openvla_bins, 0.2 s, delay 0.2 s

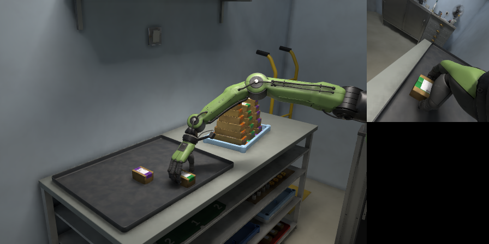R 5 220 1289, 5 96 28, -66 24 -71, 60, tips 15 9 125, 21 85 126, 4 84 125, -12 85 122. Base. Camera 1438, 2 -94 -34

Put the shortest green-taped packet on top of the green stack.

128 128 128 128 128 128 128 128 130 128 128 126 128 128 126 128 128 126 128 128 128 128
